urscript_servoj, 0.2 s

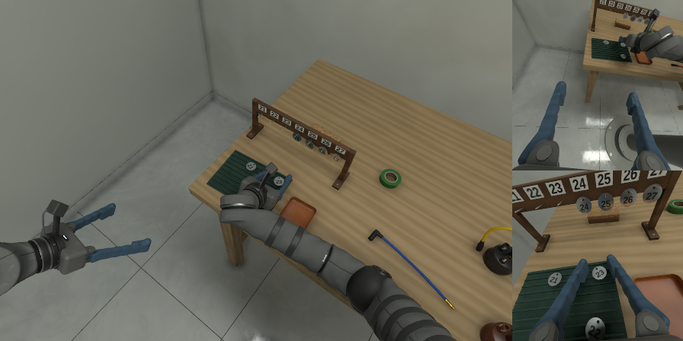R joints 42 -3 -64 76 18 -120 -53, 642 -17 39, 73 -44 -53, -52 -86 0, 39. L joints 34 106 -65 131 127 -13 137, 415 349 155, 59 -52 -62, -63 -77 5, 124. Camera 132 42 829, 56 1 -83, 3 -100 0
servoj([0.7250, -0.0472, -1.1168, 1.3248, 0.3139, -2.0959, -0.9336]) # right
rq_move(175) # right
servoj([0.5950, 1.8448, -1.1275, 2.2926, 2.2230, -0.2259, 2.3922]) # left
rq_move(0) # left

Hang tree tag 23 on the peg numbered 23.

servoj([0.7209, -0.0468, -1.1353, 1.2939, 0.3008, -2.0553, -0.9195]) # right
rq_move(184) # right
